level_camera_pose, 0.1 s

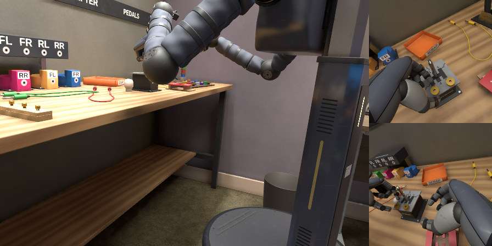R -36 -11 1230, -33 57 -75, -92 0 40, 17, tips 15 25 125, 15 69 125, 6 44 74, -10 40 66, -21 39 60. L -133 24 1088, 18 94 29, 86 0 -52, 18, tips 15 -23 124, 15 -69 125, 6 -43 75, -10 -41 66, -22 -39 59. Base. Camera 882, 1 22 97, 100 -7 0
R491497558467557425408500540017t500500500i500500500m500500500r500500500l500500500 L467506522518594529586500448018t500500500i500500500m500500500r500500500l500500500 B500500500

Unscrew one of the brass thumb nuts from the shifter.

Ri499500500 L467506522518594529586500448013t500496499i500505499m500500499
